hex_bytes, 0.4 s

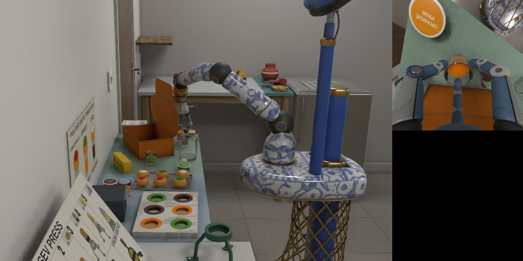R -70 685 2201, 0 100 0, 4 0 -100, 45, tips 0 -29 147, 28 16 147, -25 15 147. Base. Camera 747, 0 30 95, 100 -1 0

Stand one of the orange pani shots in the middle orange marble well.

91C9FE4B98077F975FCE18008347E67AC7D87D68497D07E2800800800
